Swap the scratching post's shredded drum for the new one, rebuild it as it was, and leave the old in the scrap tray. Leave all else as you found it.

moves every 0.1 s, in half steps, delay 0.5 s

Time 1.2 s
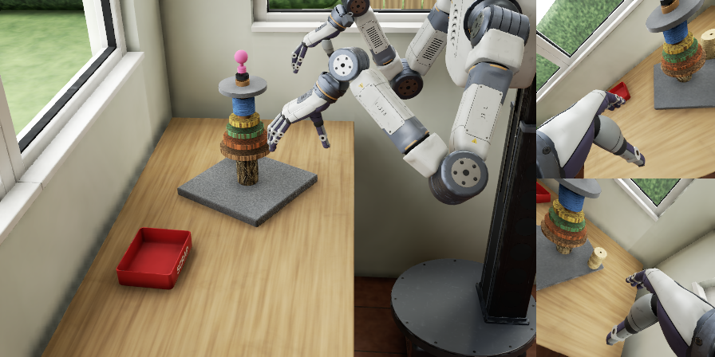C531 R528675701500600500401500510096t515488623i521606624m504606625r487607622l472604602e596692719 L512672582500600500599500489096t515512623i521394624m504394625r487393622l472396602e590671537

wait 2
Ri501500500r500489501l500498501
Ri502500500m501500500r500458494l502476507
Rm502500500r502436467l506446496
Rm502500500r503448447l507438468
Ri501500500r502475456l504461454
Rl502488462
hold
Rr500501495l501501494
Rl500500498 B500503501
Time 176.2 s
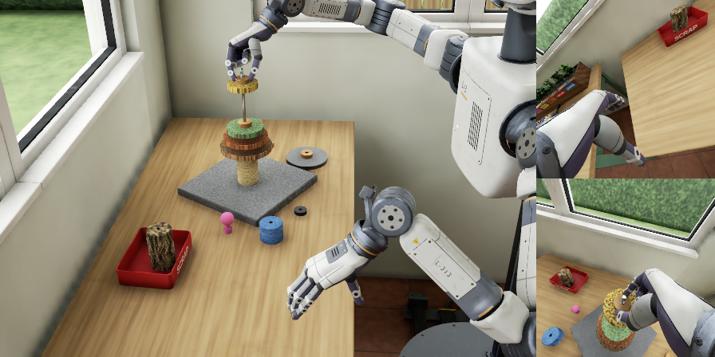C531 R478658643494589454401500513015t515527624i515568625m506545562r490543556l478542551e575637702 L520698479500600500599500510096t515512623i521394624m504394625r487393622l472396602e605697450

R502530501t500499500i500501500
R502516501t499497500i499503500
Rt500495500i500505500
Rt500490500i500509500m500499505r500498504l500498504
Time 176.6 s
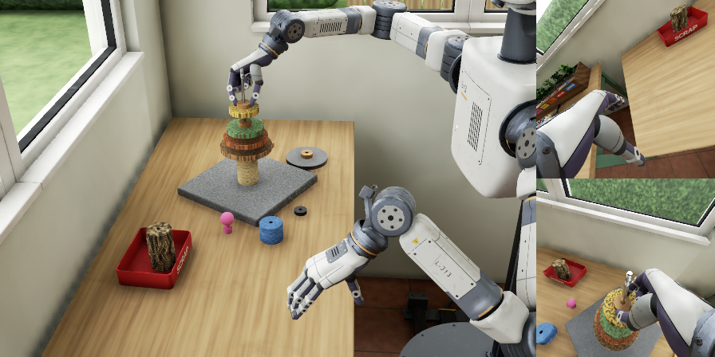C531 R478674643494588454401500513015t515527624i515568625m506545562r490543556l478542551e578641703 L520698479500600500599500510096t515512623i521394624m504394625r487393622l472396602e605697450

Rt500489500i500507500m500498507r500499504l500499503
Ri500503500m500499508r500498507l501498506
Rt499495500m500500506l500500503
R500492504m500500505r500500503l500500503
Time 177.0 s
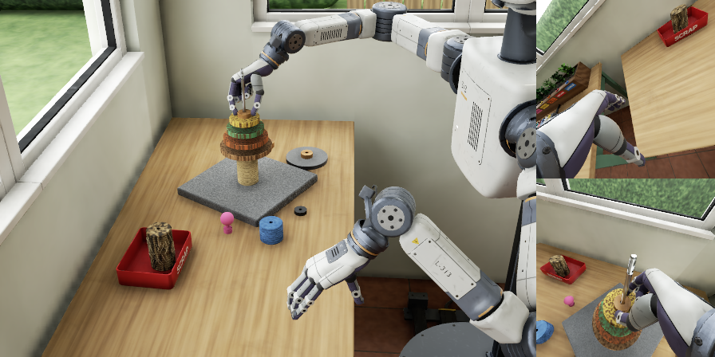C531 R478680644494588454401500513019t515524624i515571625m506545562r490543556l478542551e578642703 L520698479500600500599500510096t515512623i521394624m504394625r487393622l472396602e605697450

R500476512t499500500r500500502l500500502
R510464529t500491500i500511500r500500502
R524458549t500492500
R549462539r500500502l501500501
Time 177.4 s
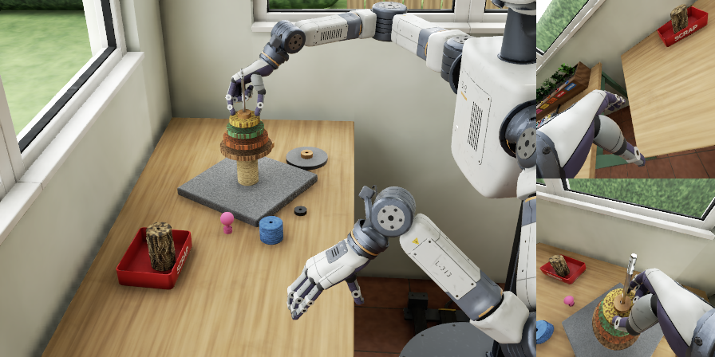C531 R478680644494588454401500513032t515514624i515578625m506543570r490541562l478540556e578642703 L520698479500600500599500510096t515512623i521394624m504394625r487393622l472396602e605697450

R577470500t500498500
R589490453498498499500
R582510421l500499501
R561530406500496500500
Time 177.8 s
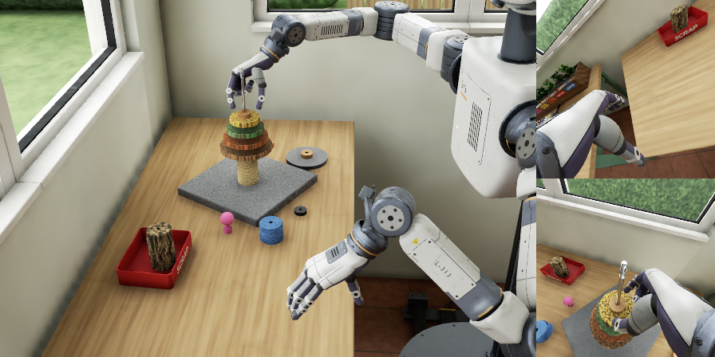C531 R479676646494589454401500513035t515511624i515580625m506543574r490541564l478540558e580642704 L520698478500600500599500510096t515512623i521394624m504394625r487393622l472396602e605697450

R536544400
R517558398
R502564399e430506481
R491568402498498499500e419508472
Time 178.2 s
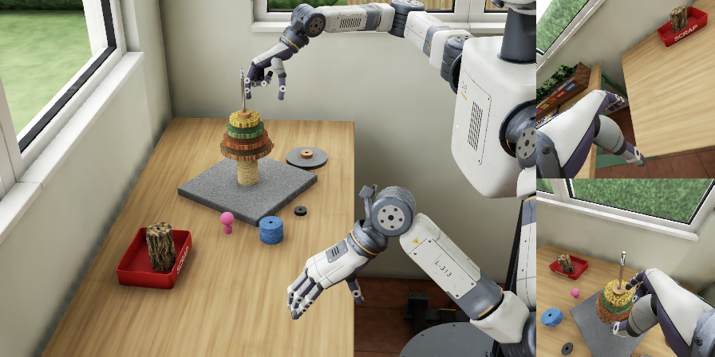C531 R494671646494588453401500513046t515504624i515589625m506543574r490541566l479540559e590641708 L520698479500600500599500510096t515512623i521394624m504394625r487393622l472396602e605697450

R486568403e412512464
R483572404500498500500
R483572404
R482572405
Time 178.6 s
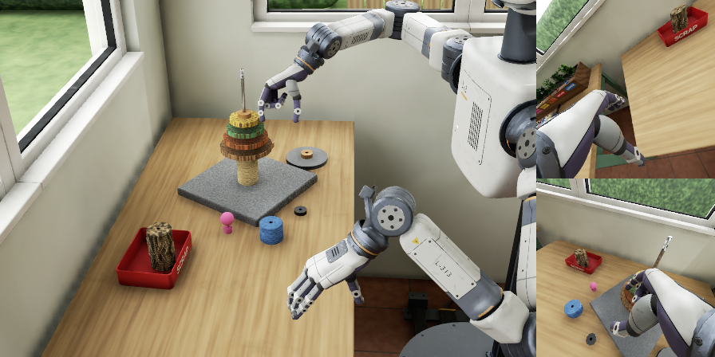C531 R500680626494588454401500512046t515504624i515589625m506543574r490541566l479539560e587642707 L520698479500600500599500510096t515512623i521394624m504394625r487393622l472396602e605697450

R482572405500500500500
R482572413500498500500
R487572425e442542442
R490562447e459534452
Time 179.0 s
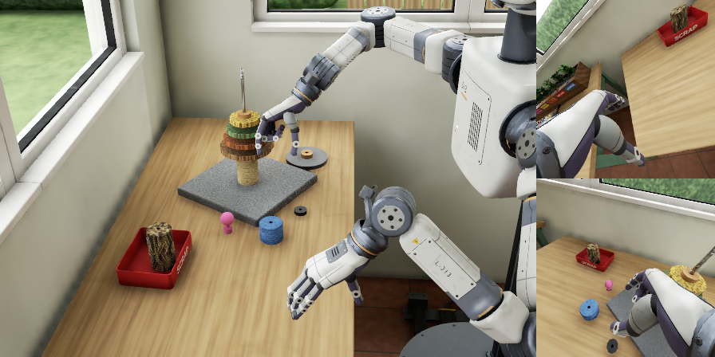C531 R498693608495588453401500510046t515505624i515589625m506543574r490541566l479539560e571645700 L520698479500600500599500510096t515512623i521394624m504394625r487393622l472396602e605697450

R495550469
R498532487
R499516497
hold
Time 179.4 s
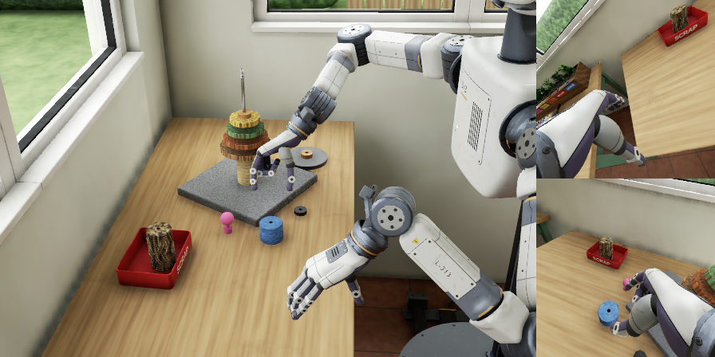C531 R495707590496588453400500509046t515505624i515589625m506543574r490541566l479539560e555653688 L520698478500600500599500510096t515512623i521394624m504394625r487393622l472396602e605697450

hold
hold
hold
R501522498
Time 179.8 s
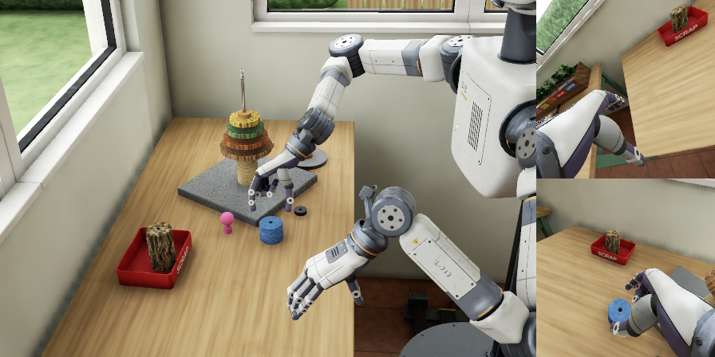C531 R494716584496588453400500509046t515505624i515589625m506543574r490541566l479539560e550659681 L520698478500600500599500510096t515512623i521394624m504394625r487393622l472396602e605697450

R501542498
R501556498
R499550502t500506500i500494500
R500534500t500512500i500488500
R500514500t500512500
Rt500505500i500494500r500500499l500500499
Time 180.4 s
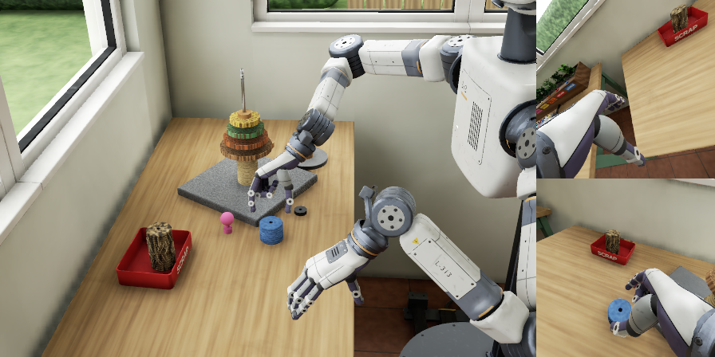C531 R494717584495588453400500509046t515505624i515589625m506543574r490541566l479539560e550660681 L520698479500600500599500510096t515512623i521394624m504394625r487393622l472396602e605697450

Rt501514499i501486499m500500497r500500497l501500498
Rt502524496i502477496l501500497
Rt502525495i503475495m500500497r500500497
Rt502528494i503473494m500500497r500500497l501500497
